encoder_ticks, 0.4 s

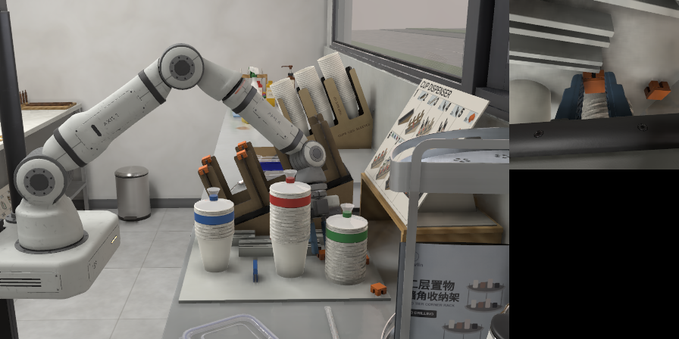R joints -11 48 85 -33 48 -76, 699 32 36, 14 -39 -91, 94 34 0, 23. Torso joints 556. Camera 602 -1214 573, -5 96 -26, 100 5 -1
1923,2594,3018,1668,2592,1188,23,556

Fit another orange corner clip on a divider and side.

1922,2521,3000,1707,2670,1126,0,556
